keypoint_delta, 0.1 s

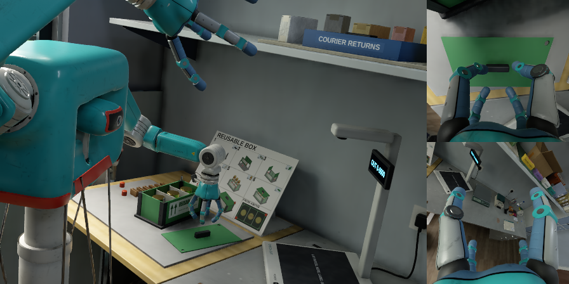R 21 35 710, 81 43 40, 42 4 -91, 126, tips 0 -73 123, 72 0 123, 0 72 123, -72 0 123. L 51 647 1463, 0 100 0, 18 0 98, 56, tips 0 40 123, 31 0 123, 0 -30 123, -30 0 123. Base. Camera 730, 3 26 97, 99 -12 0

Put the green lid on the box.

R500500500 L499529501501500486505500514t500488500i496500500m500504500r504500500
